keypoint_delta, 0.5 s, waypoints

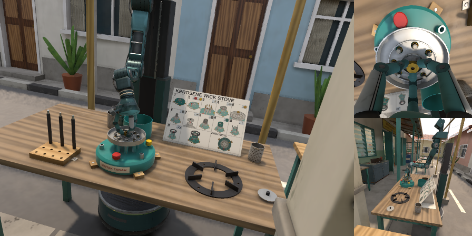R -165 459 940, 1 100 1, -51 -1 86, 21, tips 0 -19 152, 16 9 152, -16 9 151. Base. Camera 595, 4 36 93, 99 -12 0

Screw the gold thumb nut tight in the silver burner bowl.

R502489501513500500483500498t500495500i505503500m496502500
